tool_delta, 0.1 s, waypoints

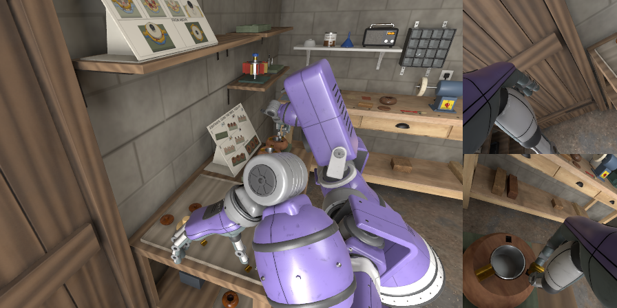R 284 629 1333, -1 100 0, 79 1 61, 3, tips 16 34 124, 16 60 125, 7 45 63, -10 43 55. L -42 390 320, 0 100 0, 98 0 -22, 96, tips 15 12 123, 21 -106 124, 4 -106 125, -13 -107 122. Base. Camera 1592, -1 49 87, 100 2 0

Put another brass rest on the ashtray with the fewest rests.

R501506504499500500497t501510497i501490497m500499501r500500500 L500500500500500500500 B501500500
